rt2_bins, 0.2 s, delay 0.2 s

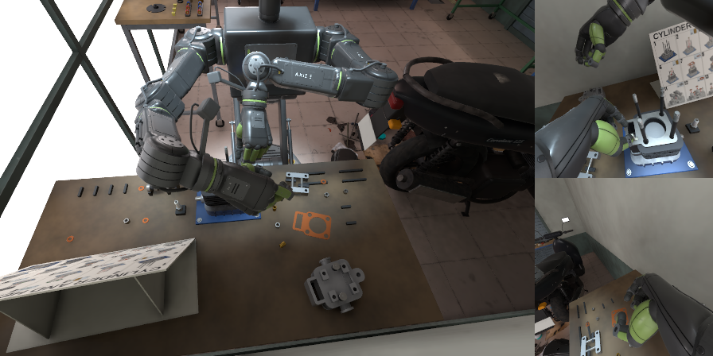R 584 -44 1073, -49 55 -67, 73 69 3, 12, tips 18 28 106, 17 66 108, 6 44 74, -10 40 66, -22 39 60. L 452 -119 981, 12 -34 -93, -97 -24 -4, 6, tips 15 -32 124, 16 -62 126, 7 -43 74, -10 -40 66, -21 -39 60. Base. Camera 856 -108 1498, -55 9 -83, 11 99 3

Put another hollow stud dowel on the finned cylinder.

0 128 128 128 128 128 128 225 128 128 128 128 128 128 128 128 128 128 128 128 128 128 128 127 128 147 128 128 128 239 128 128 128 128 128 128 128 128 128 128 128 128 128 128 128 128 128 128
